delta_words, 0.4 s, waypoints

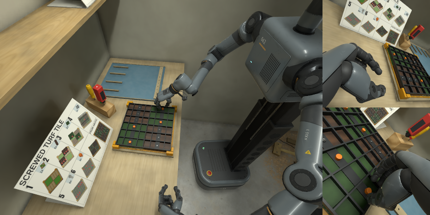R 10 787 660, -4 100 9, -99 -2 -14, 25, tips 16 26 124, 25 67 124, 6 67 125, -13 40 67. L 37 718 161, 12 41 91, 98 -18 -5, 11, tips 17 -27 123, 25 -65 125, 6 -44 75, -13 -40 67. Base. Camera 1726, 0 77 63, 100 0 0

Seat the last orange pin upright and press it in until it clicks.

R right 1 up 2 tipaway 0 open 1t508503500i501507501m500502501r500500500 L right 0t499501500i500500500m500500499r500500500 B500500500
